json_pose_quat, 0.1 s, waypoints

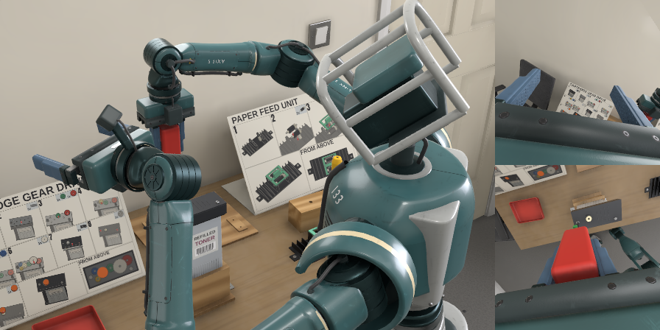R 528 -88 457, 1 0 -100, -59 -81 0, 42. L 474 295 679, 95 -30 -11, -30 -95 7, 110. Base. Camera -97 1033 1184, 32 -80 -52, -93 -37 0
{"right": {"position": [0.528, -0.088, 0.457], "rotation": [0.001, -0.951, 0.310, -0.004], "gripper": 0.042}, "left": {"position": [0.474, 0.295, 0.679], "rotation": [0.124, 0.740, -0.091, 0.654], "gripper": 0.110}, "base": [0.000, 0.000, 0.000]}

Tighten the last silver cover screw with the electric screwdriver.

{"right": {"position": [0.528, -0.088, 0.453], "rotation": [0.000, -0.949, 0.315, -0.005], "gripper": 0.026}, "base": [0.000, 0.000, -0.001]}
